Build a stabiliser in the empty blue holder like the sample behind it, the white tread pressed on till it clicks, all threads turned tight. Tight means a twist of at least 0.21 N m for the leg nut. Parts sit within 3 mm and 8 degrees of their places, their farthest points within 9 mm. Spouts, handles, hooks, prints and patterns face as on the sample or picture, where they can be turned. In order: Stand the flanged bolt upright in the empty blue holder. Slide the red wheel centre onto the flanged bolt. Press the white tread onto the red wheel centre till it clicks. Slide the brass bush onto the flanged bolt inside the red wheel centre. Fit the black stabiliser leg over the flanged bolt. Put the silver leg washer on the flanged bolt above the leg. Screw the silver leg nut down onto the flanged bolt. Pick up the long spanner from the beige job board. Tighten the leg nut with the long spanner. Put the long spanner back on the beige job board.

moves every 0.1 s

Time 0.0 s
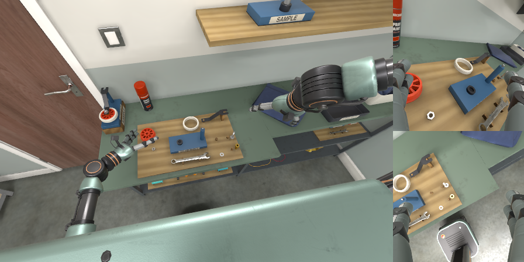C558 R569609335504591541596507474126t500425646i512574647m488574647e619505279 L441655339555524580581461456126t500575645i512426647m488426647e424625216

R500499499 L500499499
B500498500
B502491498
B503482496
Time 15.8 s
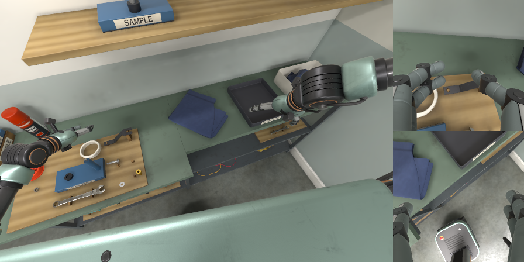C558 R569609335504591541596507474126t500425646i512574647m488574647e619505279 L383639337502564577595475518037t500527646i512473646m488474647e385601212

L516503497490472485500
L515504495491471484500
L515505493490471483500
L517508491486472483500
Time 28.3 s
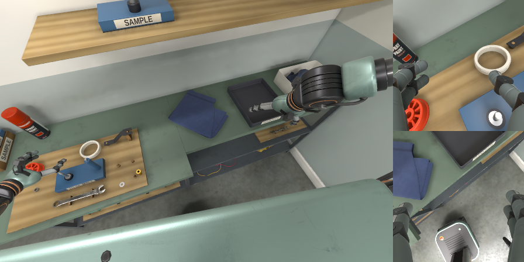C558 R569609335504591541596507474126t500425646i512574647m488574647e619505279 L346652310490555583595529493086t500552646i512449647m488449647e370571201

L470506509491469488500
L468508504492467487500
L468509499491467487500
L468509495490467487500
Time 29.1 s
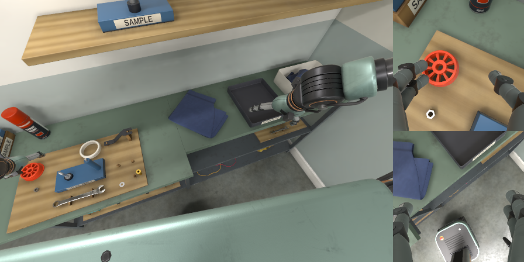C558 R569609335504591541596507474126t500425646i512574647m488574647e619505279 L321660307459582540572502569086t500552646i512449647m488449647e377592215

L484510485495480491500
L489509489497486494500
L495505493498493497500
hold
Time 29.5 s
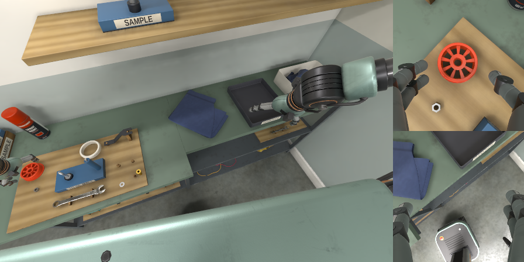C558 R569609335504591541596507474126t500425646i512574647m488574647e620505279 L314665301461589523551500586086t500552646i512449647m488449647e378594221

hold
hold
L500499499
L500501500
L497508501
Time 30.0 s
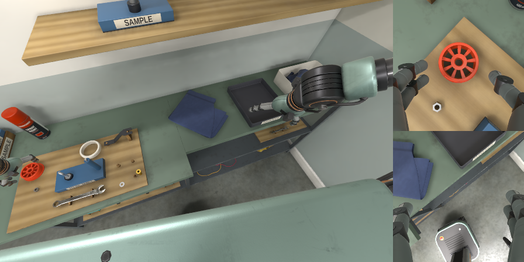C558 R569609335504591541596507474126t500425646i512574647m488574647e619505280 L314665301461589523551500586086t500552646i512449647m488449647e379595222

L494515503
L492520504
L491521505
L493518504
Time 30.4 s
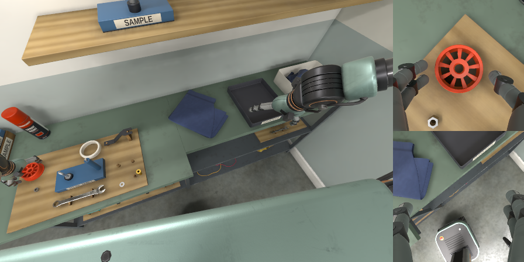C558 R569609335504591541596507474126t500425646i512574647m488574647e619505280 L311672302462589523551500586086t500552646i512449647m488449647e382599230

L495513503
hold
L500500499
hold
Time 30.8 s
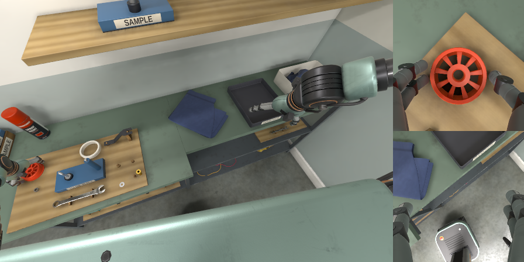C558 R569609335504591541596507474126t500425646i512574647m488574647e620505279 L309677303461589523551500586086t500552646i512449647m488449647e384599235

hold
Lt500495500i500503500m500503500
Lt500488500i500511500m500511500
Lm500511500
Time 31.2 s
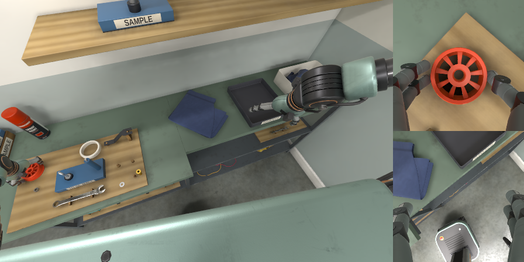C558 R569609335504591541596507474126t500425646i512574647m488574647e620505279 L309677303461589523551500586073t500545646i512455647m488455647e384599235

Lt500500499i500500499m500500499
Lt500497500i500501500m500501500
Lt500489499i500506500m500506500
Lt500485499i500510500m500510500
hold
Lt500483497i500516498m500516498
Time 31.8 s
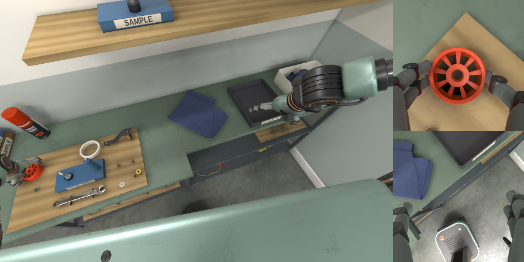C558 R569609335504591541596507474126t500425646i512574647m488574647e620505279 L309677303461589523551500586070t500543646i512456647m488456647e384599235

hold
hold
Lt500482498m500514499
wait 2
L501498499
hold
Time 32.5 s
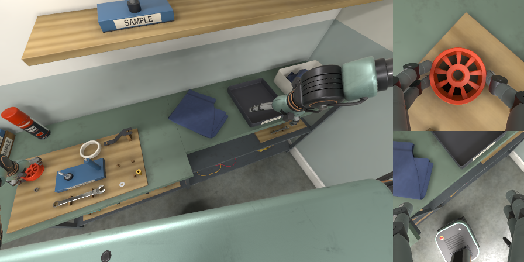C558 R569609335504591541596507474126t500425646i512574647m488574647e620505279 L309677304461589523551500586070t500544645i512457646m488457646e384599235

L501498499
hold
hold
L501491499
L502483499
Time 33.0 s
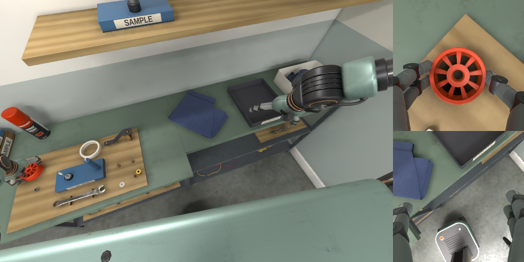C558 R569609335504591541596507474126t500425646i512574647m488574647e620505279 L309675304461589523551500586070t500544645i512457646m488457646e383599234

L508475498
L516470496
L527464495
L536462494500501500500
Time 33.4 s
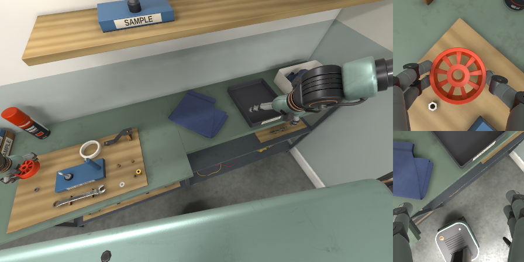C558 R569609335504591541596507474126t500425646i512574647m488574647e620505279 L316664303461589523551500586070t500544645i512457646m488457646e379595222

L544464493500502500500
L549468492500502499500
L554474491500502499500
L556481491500502499500
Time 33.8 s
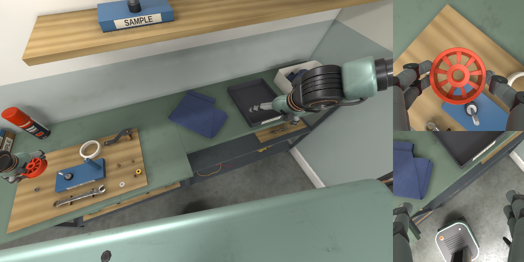C558 R569609335504591541596507474126t500425646i512574647m488574647e619505280 L339650300461589524554501584070t500544645i512457646m488457646e371580210

L553492491500502499500
L549500492
L536508494500501499500
L521511496
